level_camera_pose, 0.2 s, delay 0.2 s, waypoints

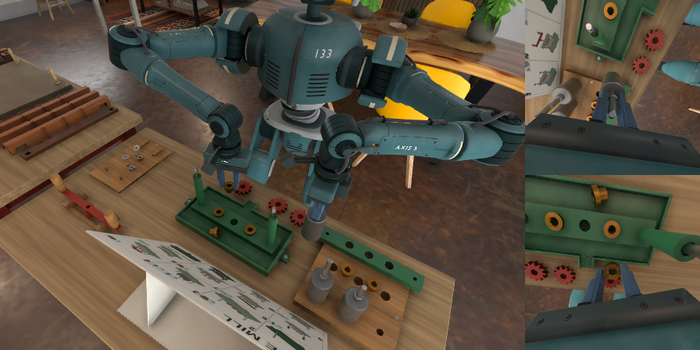R -65 583 529, 0 100 0, -98 0 20, 29. L 148 507 388, -1 100 -1, 43 1 90, 16. Base. Camera 1475, 3 72 70, 100 -5 0
R484646382500600500402500520029 L537627347499600499543501590016 B500500500

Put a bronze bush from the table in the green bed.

R488648366500600499400500492001 L537626347499600500543500590001 B501500500
